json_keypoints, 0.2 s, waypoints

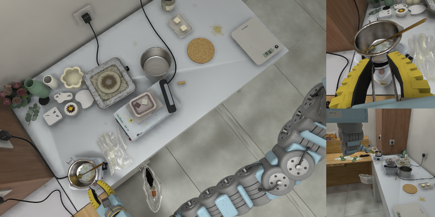R 813 -251 129, 15 -87 -46, -99 -16 0, 26. Base. Camera 550 -170 1128, -14 -17 -98, -80 60 1
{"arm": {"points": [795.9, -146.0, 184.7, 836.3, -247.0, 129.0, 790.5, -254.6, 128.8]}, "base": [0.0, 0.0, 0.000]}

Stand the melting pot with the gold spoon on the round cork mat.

{"arm": {"points": [795.7, -145.6, 198.7, 823.4, -248.4, 142.2, 802.7, -251.7, 142.1]}}
